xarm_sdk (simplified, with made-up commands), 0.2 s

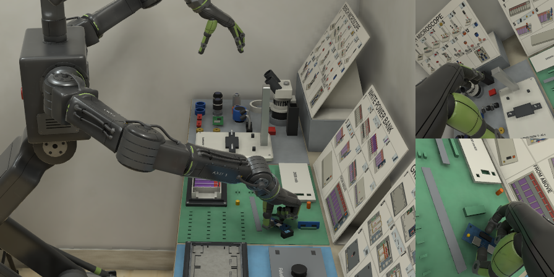R 556 -383 785, 0 -1 -100, 84 55 0, 14, tips 17 26 107, 18 67 108, 7 43 65, -10 41 58, -22 41 52. L 491 67 1116, 0 0 -100, -100 0 0, 96, tips 15 12 123, 21 -106 124, 4 -106 125, -13 -107 122, -28 -104 102. Base. Camera 112 -1842 1743, 16 89 -43, 98 -17 1
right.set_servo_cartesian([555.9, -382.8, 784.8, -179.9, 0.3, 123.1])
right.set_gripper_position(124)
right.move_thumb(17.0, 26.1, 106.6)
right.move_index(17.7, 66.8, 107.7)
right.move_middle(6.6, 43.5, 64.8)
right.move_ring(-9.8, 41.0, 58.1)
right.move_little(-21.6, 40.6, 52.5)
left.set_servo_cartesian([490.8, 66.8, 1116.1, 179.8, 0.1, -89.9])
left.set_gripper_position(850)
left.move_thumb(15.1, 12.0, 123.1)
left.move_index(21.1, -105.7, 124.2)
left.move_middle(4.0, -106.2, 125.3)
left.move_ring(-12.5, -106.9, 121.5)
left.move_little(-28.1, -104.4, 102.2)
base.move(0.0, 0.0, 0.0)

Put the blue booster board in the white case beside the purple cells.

right.set_servo_cartesian([552.2, -378.5, 814.0, -180.6, 0.2, 124.9])
right.set_gripper_position(0)
right.move_thumb(16.9, 29.2, 105.2)
right.move_index(18.3, 62.7, 106.2)
right.move_middle(6.6, 44.5, 64.2)
right.move_ring(-9.9, 41.5, 57.6)
right.move_little(-21.2, 40.6, 52.3)
left.set_servo_cartesian([490.2, 67.2, 1116.6, 180.0, 0.1, -89.9])
base.move(0.0, 0.1, 0.0)
